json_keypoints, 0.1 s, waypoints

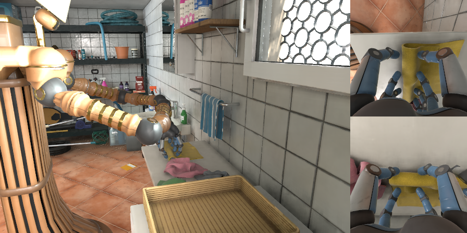R 653 -72 37, 11 -1 -99, 75 66 8, 73, tips 0 -47 179, 47 0 179, 0 46 179, -47 0 179. L 667 79 37, 11 -1 -99, 75 66 8, 74, tips 0 46 179, 46 0 179, 0 -47 179, -48 0 179. Base. Camera 264 -1393 611, 29 92 -25, 95 -31 -1
{"right": {"points": [639.6, -71.2, 156.5, 617.6, -103.0, 33.7, 687.8, -41.8, 40.8], "thumb": [0.0, -46.5, 179.0], "index": [46.6, 0.1, 178.9], "middle": [0.0, 46.5, 178.9], "ring": [-46.5, 0.2, 178.8]}, "left": {"points": [654.0, 80.0, 155.9, 702.4, 109.8, 40.3, 632.0, 48.3, 33.0], "thumb": [0.0, 46.5, 178.8], "index": [46.5, -0.2, 178.8], "middle": [0.0, -46.9, 178.9], "ring": [-47.9, 0.3, 178.6]}, "base": [0.0, 0.0, 0.000]}

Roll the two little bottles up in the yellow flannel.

{"right": {"points": [628.5, -70.1, 151.1, 616.2, -102.3, 27.1, 685.4, -41.3, 39.3], "thumb": [0.0, -46.6, 178.9], "index": [47.1, 0.1, 178.9], "middle": [0.0, 46.6, 178.8], "ring": [-46.7, 0.2, 178.8]}, "left": {"points": [645.5, 80.8, 148.6, 702.1, 109.6, 36.6, 632.3, 48.5, 24.6], "thumb": [0.0, 46.6, 178.7], "index": [46.6, -0.2, 178.8], "middle": [0.0, -47.0, 178.8], "ring": [-47.1, -0.6, 178.8]}}
